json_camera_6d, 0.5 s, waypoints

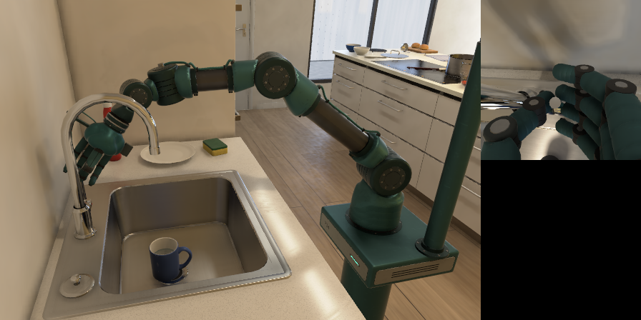R -407 37 940, -58 82 3, -34 -27 90, 2, tips 0 -16 146, 35 1 142, 12 2 143, -12 7 144, -35 1 142. Camera 1484, 1 -91 -42
{"arm": {"position": [-0.407, 0.037, 0.940], "rotation": [-0.743, -0.509, -0.434, -0.339, -0.272, 0.900], "gripper": 0.002, "thumb": [0.000, -0.016, 0.146], "index": [0.035, 0.001, 0.142], "middle": [0.012, 0.002, 0.143], "ring": [-0.012, 0.007, 0.144], "little": [-0.035, 0.001, 0.142]}}

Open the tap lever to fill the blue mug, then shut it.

{"arm": {"position": [-0.408, 0.037, 0.941], "rotation": [-0.741, -0.513, -0.433, -0.339, -0.271, 0.901], "gripper": 0.007, "thumb": [0.000, -0.019, 0.145], "index": [0.035, 0.005, 0.142], "middle": [0.012, 0.005, 0.144], "ring": [-0.012, 0.012, 0.144], "little": [-0.035, 0.005, 0.142]}}
